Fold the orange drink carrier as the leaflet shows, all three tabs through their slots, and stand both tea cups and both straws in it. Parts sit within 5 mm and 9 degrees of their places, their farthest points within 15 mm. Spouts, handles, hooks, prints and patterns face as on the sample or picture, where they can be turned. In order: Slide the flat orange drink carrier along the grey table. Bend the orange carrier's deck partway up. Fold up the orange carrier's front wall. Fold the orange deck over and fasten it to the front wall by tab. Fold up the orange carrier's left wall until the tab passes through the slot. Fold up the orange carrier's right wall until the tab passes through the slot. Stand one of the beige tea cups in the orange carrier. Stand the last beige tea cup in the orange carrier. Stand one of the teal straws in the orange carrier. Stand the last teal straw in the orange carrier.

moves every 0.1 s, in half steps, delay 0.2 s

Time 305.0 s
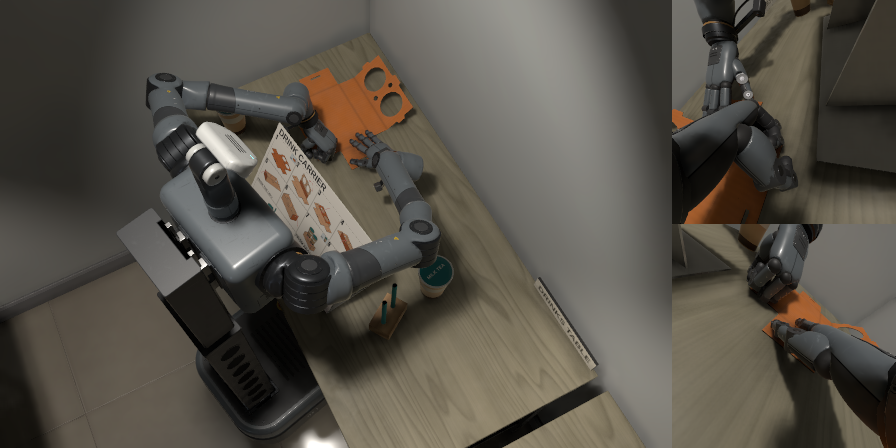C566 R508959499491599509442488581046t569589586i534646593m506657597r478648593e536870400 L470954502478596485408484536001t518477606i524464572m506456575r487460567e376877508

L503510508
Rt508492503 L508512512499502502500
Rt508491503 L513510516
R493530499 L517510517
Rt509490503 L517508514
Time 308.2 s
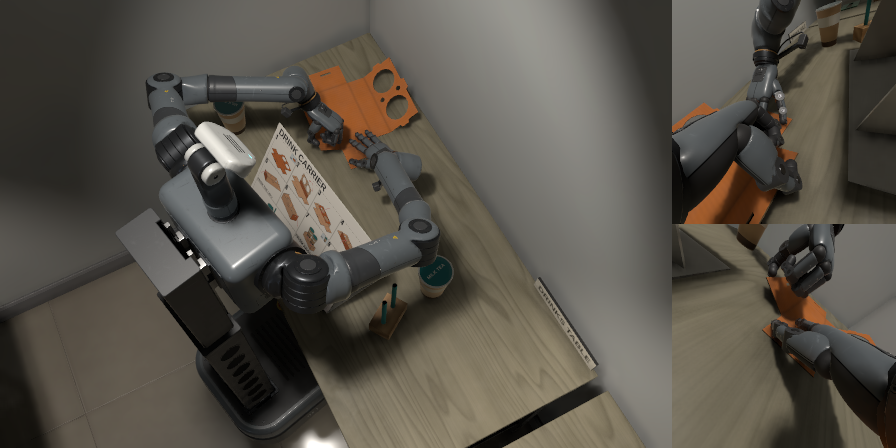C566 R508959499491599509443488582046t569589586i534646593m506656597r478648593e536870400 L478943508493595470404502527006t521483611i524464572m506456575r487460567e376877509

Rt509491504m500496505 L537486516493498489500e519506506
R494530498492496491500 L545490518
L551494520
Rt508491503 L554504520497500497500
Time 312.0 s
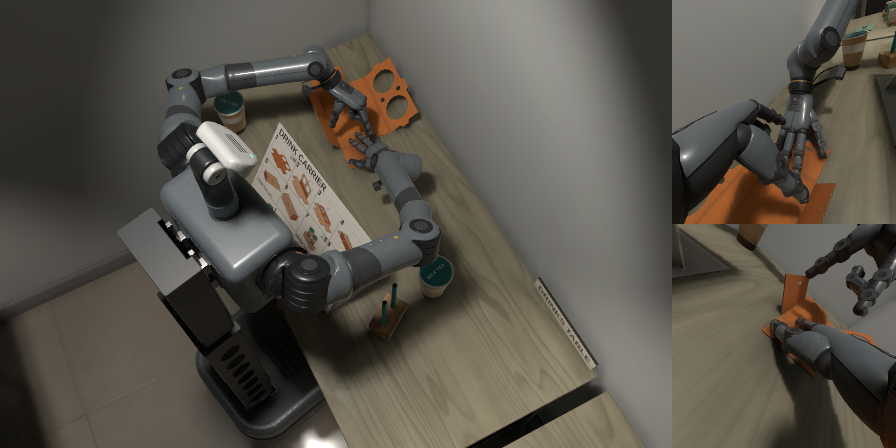C566 R507960499491599509443488581047t570588586i534646593m506657597r478648593e536870400 L496929516501594465404510524067t517510623i529397625m506456575r487460567e389878512

R474518491 L555470534515484507500i499510494
R469518490 L569474543519482508500i499511488e561480515
R467518490t507493503 L576482549521478510500t500499496i500511485e571480513
R467518490495496493500e491474529 L582490552522478508500t500494491i500509489
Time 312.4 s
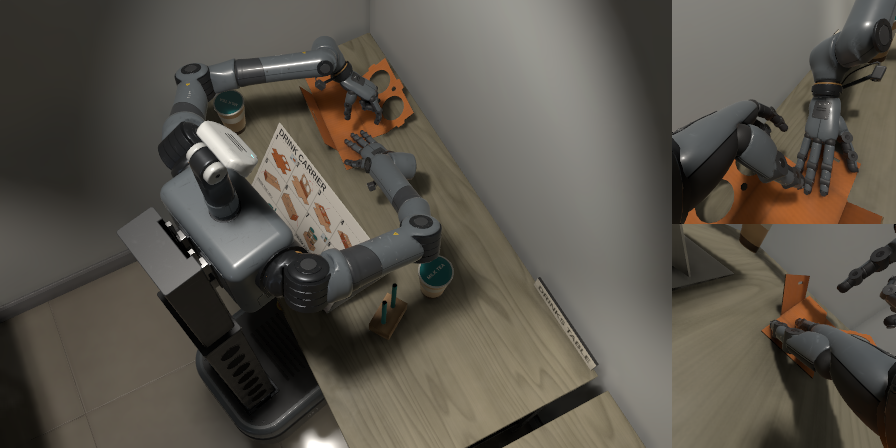C566 R504959498492599508443489582047t570588587i534646593m506656597r478648593e537867401 L506923522500597474401504515045t517497625i527414622m506456575r487460567e395876514

R467518490t507493502e489476528 L582498552522478508500t500490486i500503495
R478518492e491484523 L576506549522478508500t500489486i500502499
R494518495t507493502m500497504 L567514542520482507500t500493496i500503500
L549518532516486506500t500495504i499509498m500500498r500500498
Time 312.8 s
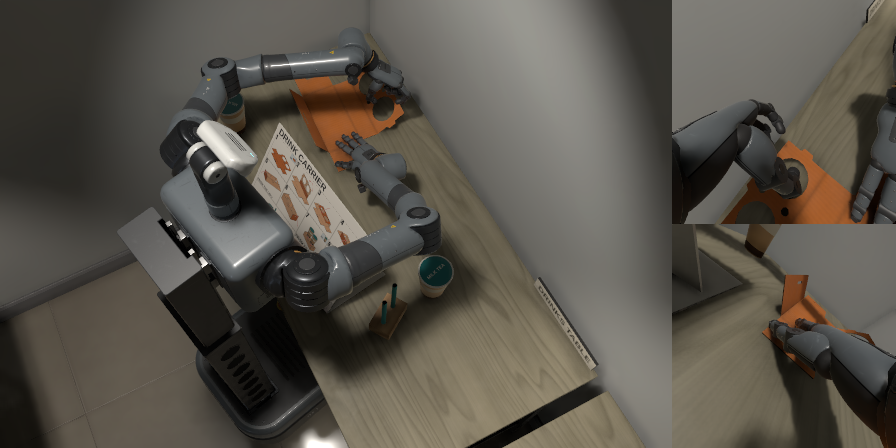C566 R498959497492599508443489582048t571587587i534646593m506656598r478648593e536863403 L522921532496599487400497501033t517490617i527424609m506456575r487460567e413873516

Rt504496501 L533516523510490503500t500498498i500500501m500500501r500500501
Rt504495501 L520512514507494501500t500498497i500502499m500500499r500500499
Lt501492494i500505498m500500497r500500498
Rt502497502m500495505 Lt500502497i500497500m500500501r500500501
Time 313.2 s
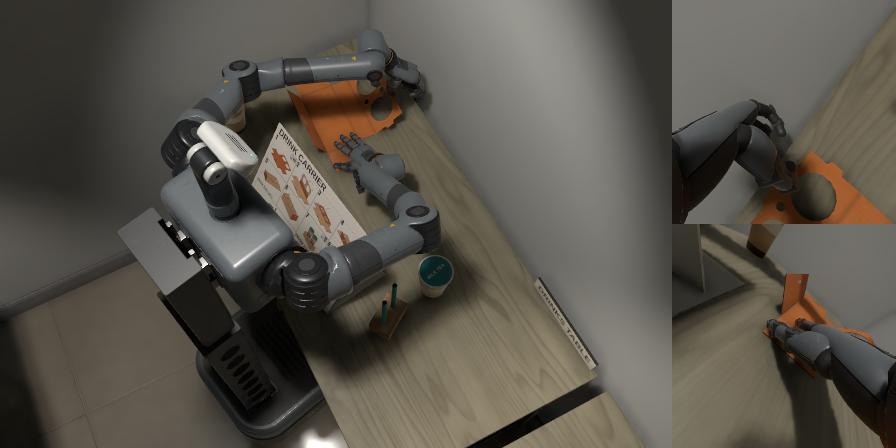C566 R497960497493599508443489581050t574585587i534646593m506657597r478648593e536862404 L533924540492600498401492489023t517482611i526428609m506456574r487460566e427872513

Rt503497502 Lt500502498m500500502r500500501
Rt502497502 Lt499504500
R503516497t502497501
Rt501498501m500495506
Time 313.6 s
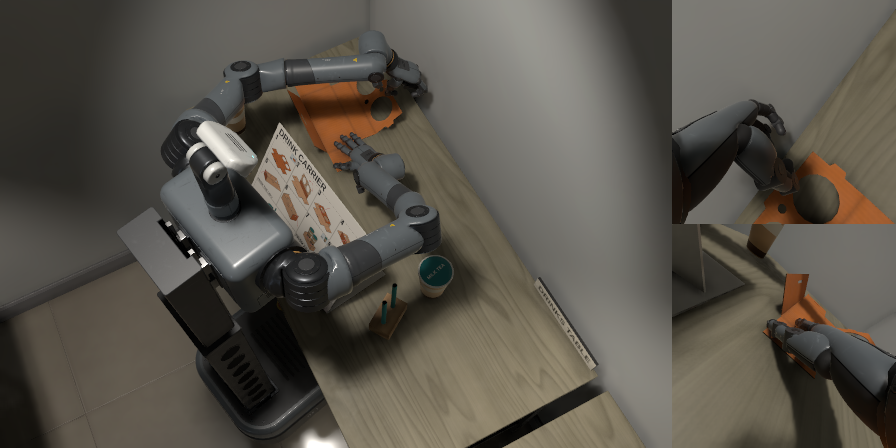C566 R497960497493599508443490581050t574585587i534646593m506657596r478648593e536862404 L534924540493600499401493488024t518482607i526426609m506456575r487460566e427872513

Rt500499501m500495507
hold
R503512497t499500501 L499506502
R503502497 L495520506500502500500
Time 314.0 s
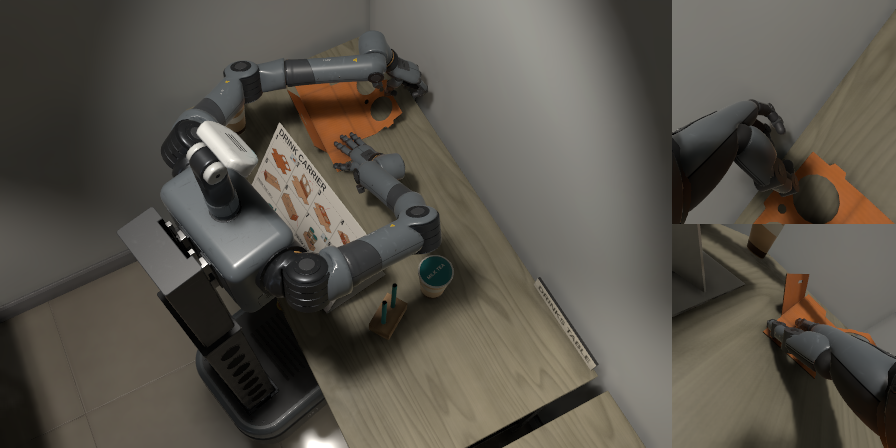C566 R497960497493599508442490581050t574585587i534646593m506657596r478648593e536862404 L534924540493600499401493488025t517482608i527425609m506456575r487460566e427872513

R501492498t499500501 L489534509500504500500
R501482498t499501500 L485544511500506500500
R501480498t499502499 L485548511500506500500
R500486500t499502499m500499502 L489544507
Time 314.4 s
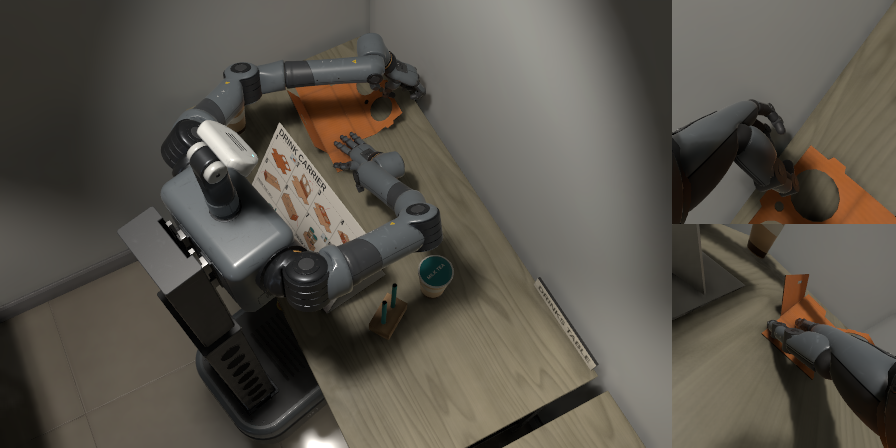C566 R497958497495600507442491581049t573585587i534646593m506655599r478648593e536861404 L532929541493600500401493490025t517482608i527425609m506456575r487460566e427873512

R504490501m500503496 L496538502
R516494503m500504495 L500534500
R524500502 L500526500
R518508500 L500514500
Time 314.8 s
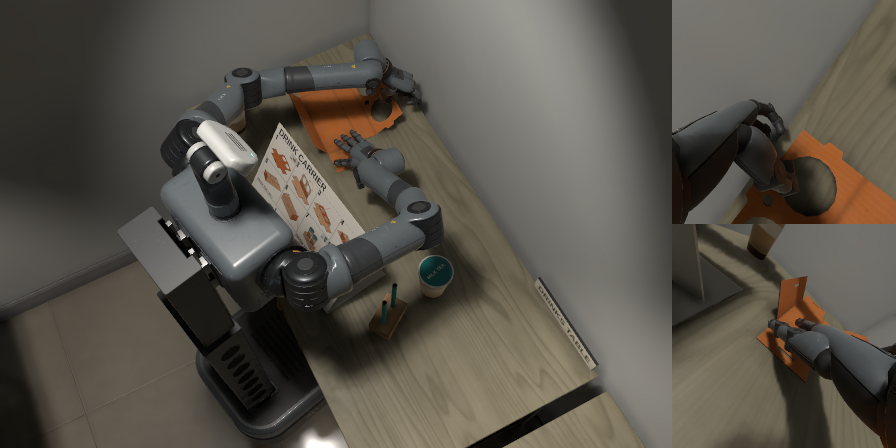C566 R498955497496600506442493581046t572587587i534646593m506654601r478648593e537858404 L531939543493600499401493492025t517482608i527425609m506456575r487460566e427877511

R511516499m500501499
R503520500
R500522500
R500522500e492510506
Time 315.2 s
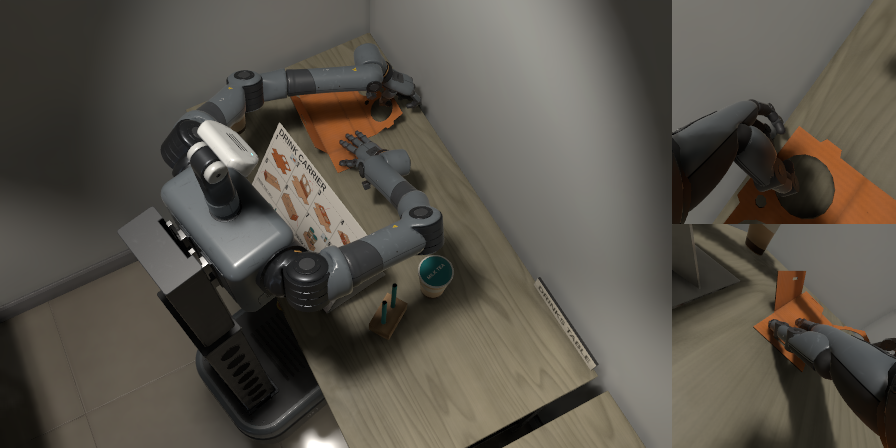C566 R502958497495600505442493581048t571587586i534646593m506657597r478648593e537861403 L531941543492600500401492492025t517482608i527425609m506456575r487460566e428878510

R500522497t497502499e492508509
R500522497t497501500m500498502e494506508
R500520500t498500501e494502510
Rt501497502m500497504e494498510
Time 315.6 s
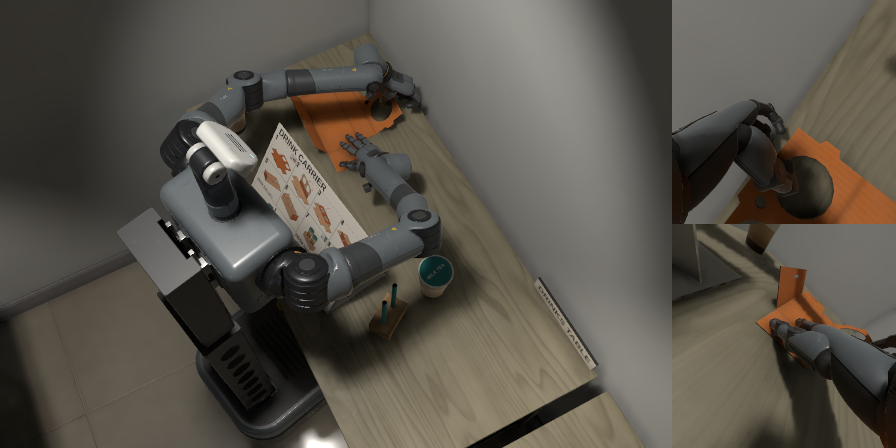C566 R501960497493600507442490581047t570589585i534646593m506658595r478648593e536864403 L531941542493600500401493492025t517482608i527425609m506456575r487460566e428878510

hold
Rm500497505
Rt501497503
Rm500496505 L497502500
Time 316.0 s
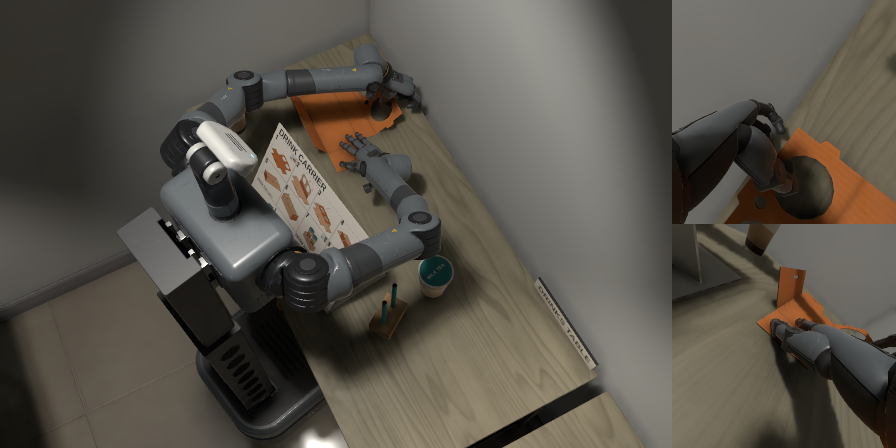C566 R501960497492599507442489581047t570588585i534646593m506658595r478648593e537865402 L531941542493600500401493492025t517482608i527425609m506456575r487460566e428878510

R503524500t501497503 L488504495
R503528500t501497503 L478506492
R503528497t501497503 L474502491
Rt501496503m500496505 L475494489498500499500
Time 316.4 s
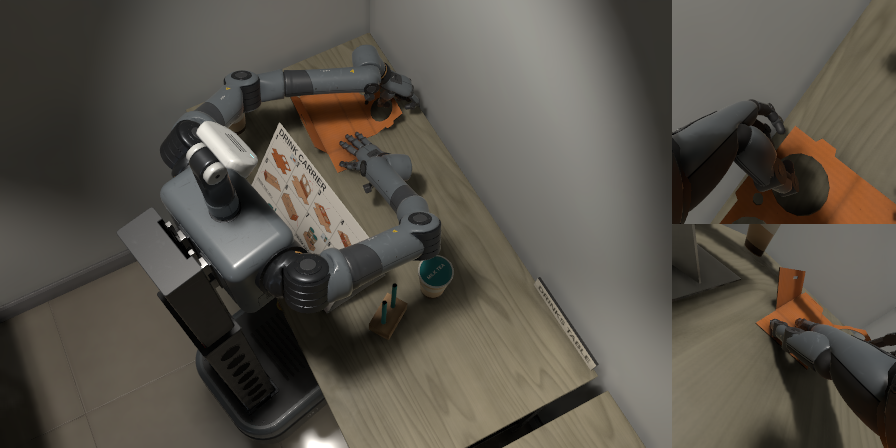C566 R501960497492599508442489581047t571588585i534646593m506657596r478648593e536865402 L529941542493600500401493492025t517482608i527425609m506456575r487460566e426878510

L472480489500500494500
Rt502495504 L468468488499500492500
Rt501497504 L464466487501500490500
Rt500497503m500496506 L460470485499500489500e433488511
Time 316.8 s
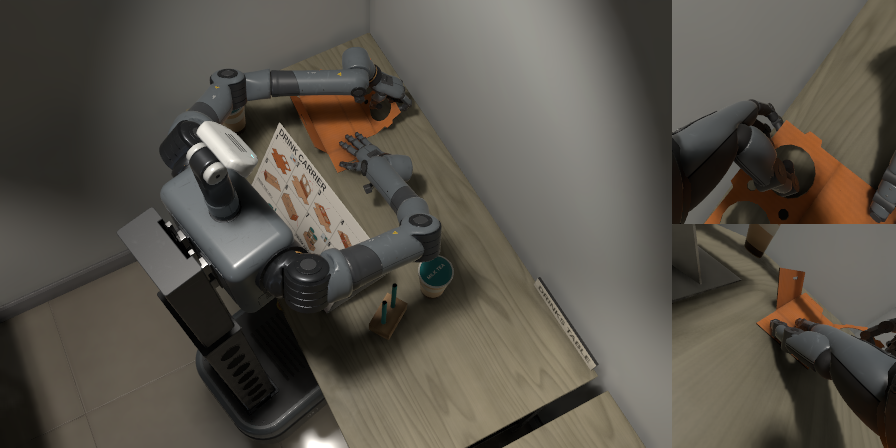C566 R501960497491599508442488581048t570588585i534646593m506657596r478648593e536866401 L523938538496600500400496492025t517482608i527425609m506456575r487460566e417879512

R504528498t502496504 L457474482499500489500i500501500
L455480482500500487500
Rt503495504 L453488481500502487500
Rt502495503m500496505 L452494480499502489500
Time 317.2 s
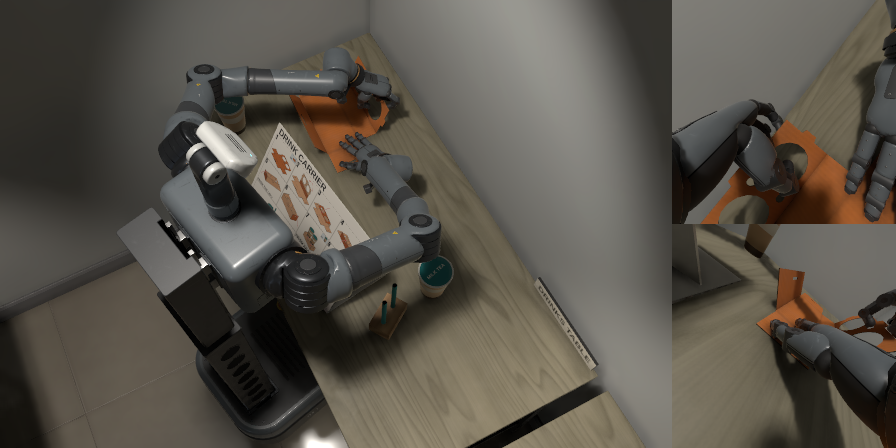C566 R501960497490599508442488581047t570588586i534646593m506657597r478648593e537867401 L514931534505600501400505492025t517482608i527424609m506456575r487460566e402877514

Rt502496503 L452500480499500486500
Rt502495503 L452508480499500486500i500502500
Rt503494503 L452514480499500489500
L456518481501500490500
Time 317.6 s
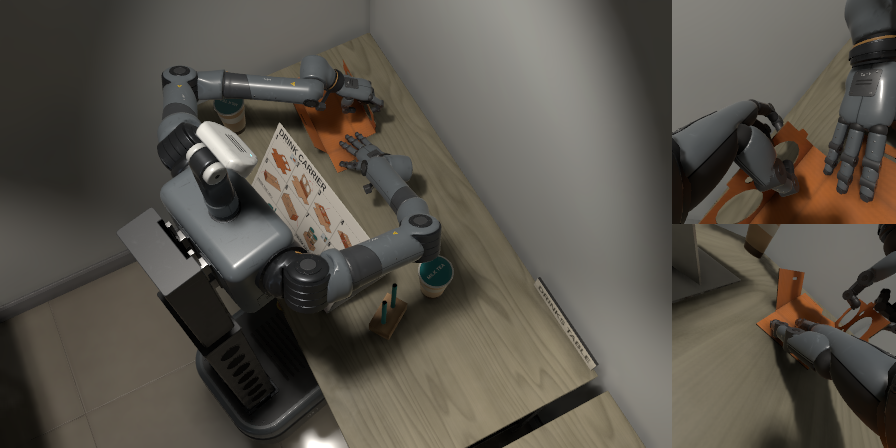C566 R501960497490599508442488581046t570588586i534646593m506657597r478648593e537867401 L503930529516599502402516492025t517482608i527424609m506456575r487460566e386876513

Rt504494504 L465518486501500493500
Rt503495504 L474516491
L487510497498502499500
Rt504494504
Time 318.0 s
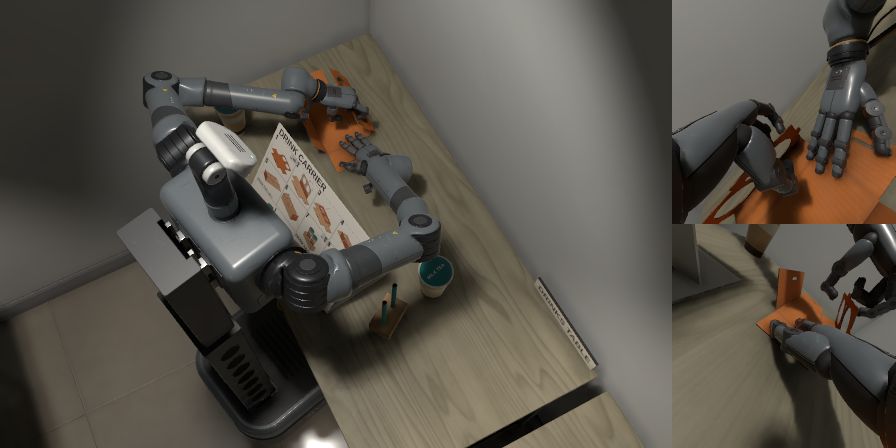C566 R501960497490599508442488581048t570587586i534646593m506657597r478648593e537867401 L494932525522598503403522492025t517482608i527425609m506456575r487460566e374876508

Rm500495505 Li500502499
hold
hold
Rm500496505
